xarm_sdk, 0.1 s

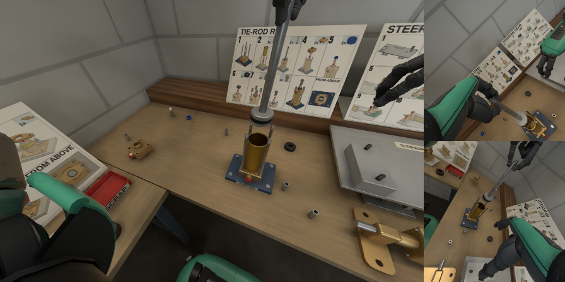R 442 -184 1121, 1 0 -100, 34 94 0, 96, tips 15 -12 123, 24 105 124, 6 106 125, -10 40 66, -22 39 60. L 441 51 1238, 13 -4 -99, -96 25 -13, 7, tips 15 -35 124, 23 -58 125, 6 -57 125, -10 -43 56, -22 -42 51. Base. Head 24 36. Camera 154 36 1256, 63 33 -71, 40 -91 -7
right.set_servo_cartesian([442.5, -183.8, 1121.1, 179.8, 0.5, 160.0])
right.set_gripper_position(850)
right.move_thumb(15.1, -12.3, 123.0)
right.move_index(23.8, 105.4, 124.3)
right.move_middle(6.2, 106.3, 125.3)
right.move_ring(-9.6, 40.1, 66.3)
right.move_little(-21.6, 38.9, 59.9)
left.set_servo_cartesian([440.6, 50.5, 1238.1, -172.4, -0.2, -104.6])
left.set_gripper_position(63)
left.move_thumb(14.8, -35.3, 123.9)
left.move_index(23.4, -57.6, 125.1)
left.move_middle(6.1, -57.1, 125.2)
left.move_ring(-10.3, -43.0, 55.6)
left.move_little(-22.1, -42.0, 51.1)
base.move(0.0, 0.0, 0.0)
head.move(24.1, 36.1)

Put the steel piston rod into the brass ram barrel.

right.set_servo_cartesian([442.4, -183.8, 1121.0, 179.8, 0.6, 160.0])
right.move_thumb(14.9, -12.0, 123.1)
right.move_middle(5.4, 106.3, 125.3)
right.move_ring(-9.6, 40.1, 67.0)
right.move_little(-21.2, 38.9, 60.2)
left.set_servo_cartesian([439.0, 49.7, 1225.7, -172.5, -0.3, -104.9])
left.set_gripper_position(0)
left.move_thumb(14.7, -52.3, 117.9)
left.move_index(22.0, -49.9, 121.9)
left.move_middle(5.7, -48.6, 121.1)
left.move_ring(-10.7, -42.5, 56.0)
left.move_little(-21.7, -42.0, 51.2)
base.move(-0.1, 0.0, 0.0)
